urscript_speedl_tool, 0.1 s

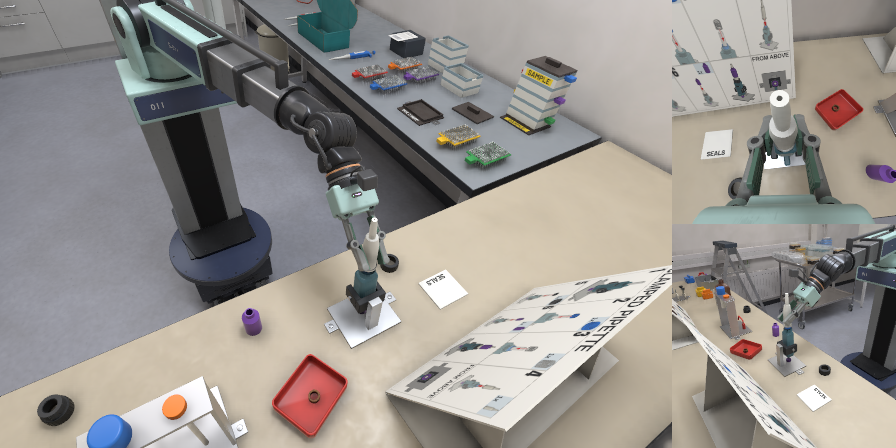R 74 491 389, 33 62 -71, -91 0 -42, 25. Base. Camera 681, 2 72 69, 100 -3 0

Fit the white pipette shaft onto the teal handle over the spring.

speedl(in_tool([-0.015, 0.000, 0.011, 0.00, 0.00, 0.00]), a=5)
rq_move(255)
set_base([0.000, 0.000, 0.00])
